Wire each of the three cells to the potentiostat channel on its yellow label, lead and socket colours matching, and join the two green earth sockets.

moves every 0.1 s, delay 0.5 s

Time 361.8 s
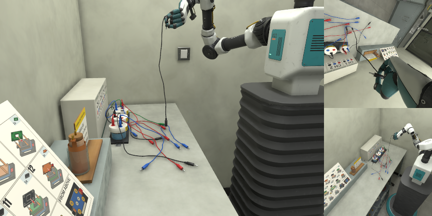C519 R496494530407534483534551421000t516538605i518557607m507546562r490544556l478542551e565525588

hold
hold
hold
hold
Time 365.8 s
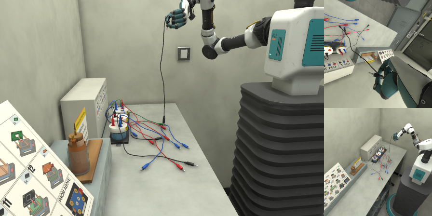C519 R497494528408534478538551423000t517537606i518558608m507546562r490543555l478542551e565525588

hold
R499501499501501499500
R498504500
R497508501501502498500
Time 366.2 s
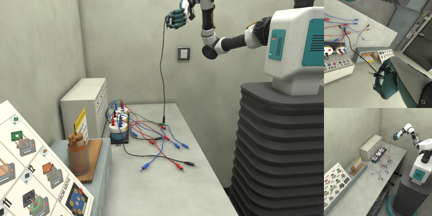C519 R497494528408534478538551423000t517537606i518558608m507546562r490543555l478542551e565525588

R497511503501504498500
R496514504501505497500t503511494m500499501r500500501
R496515505501505497500
R495516505501505497500
R494518506502505498500
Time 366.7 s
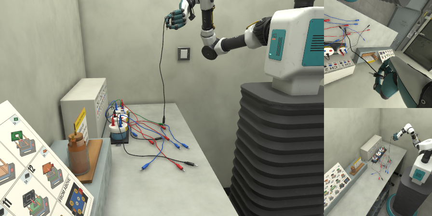C519 R497495529409535479537552423000t517537606i518558608m507546562r490543555l478542551e565526587

R494519506502506498500
R494519506501506498500
R494519506501507499500
R493519506501507500500
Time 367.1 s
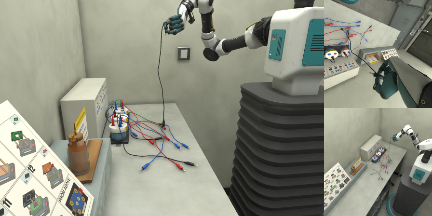C519 R495501531409539485535551421000t518537606i518558608m507545563r490543556l478542551e567527588

R493519506501507501500
R492519506501507501500
R492518506500507502500
R492519505500506503500
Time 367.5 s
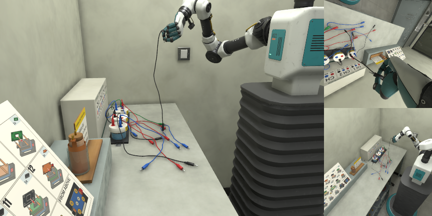C519 R493510535409542493530552420000t518537606i518558608m507545563r490543556l478542551e570530589

R492519506501506505500
R492519506500506505500
R492519506500506506500
R491519506500506507500
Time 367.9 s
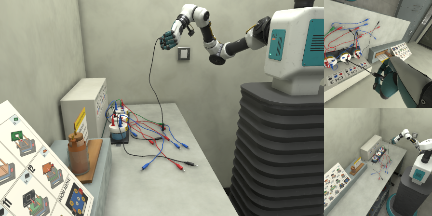C519 R490518539409541503521553418000t518537606i518558608m507545563r490543556l478542551e575534590

R490520505499506507500
R490519504497505507500
R489520503495505508500
R489520502493505508500
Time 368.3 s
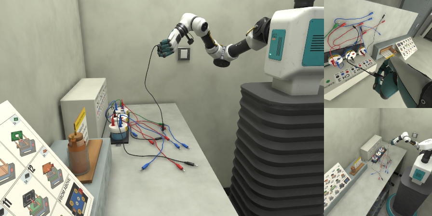C519 R486527542407536511511554416000t518537606i518558608m507545563r490543556l478542551e581537591

R488520500491505507500
R487519497489505506500
R485519495486505505500
R484519494485505504500
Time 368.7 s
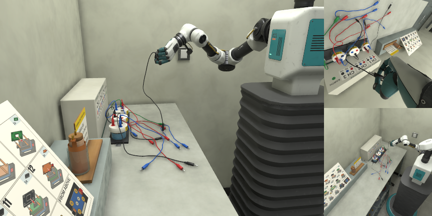C519 R482535546405527518499552415000t518537606i518558608m507545563r490543556l478542551e587544590

R483519493485504503500
R482519492486504501500
R481519492487503500500
R481519493488502500500
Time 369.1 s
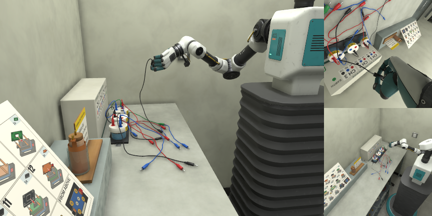C519 R477544547405520522487540409000t518537606i518558608m507545563r490543556l478542551e591555582

R480519494489502500500
R480519496491501499500
R480519498493500499500
R479519501495500500500
